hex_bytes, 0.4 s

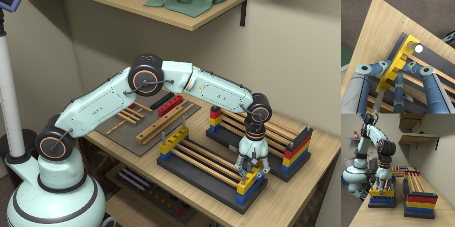R 232 914 836, -2 99 -12, -77 6 64, 23, tips 0 -25 146, 12 10 145, -14 11 144. Base. Camera 1033, -2 61 79, 100 4 0

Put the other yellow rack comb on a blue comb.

7EE80B8BF800800800F1F8008008007F5816800800800800800800800
